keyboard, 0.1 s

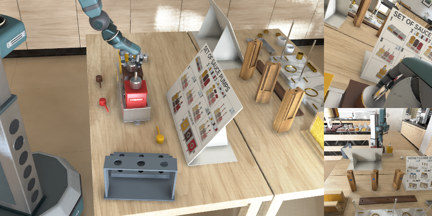R -75 756 1182, 3 99 17, 98 0 -18, 26, tips 10 19 124, 16 75 125, 6 45 63. Base. Camera 1723, 4 64 77, 100 -7 0

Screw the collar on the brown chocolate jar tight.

> z9 thumb 2 -4 0 index 0 4 0 middle 0 -1 4
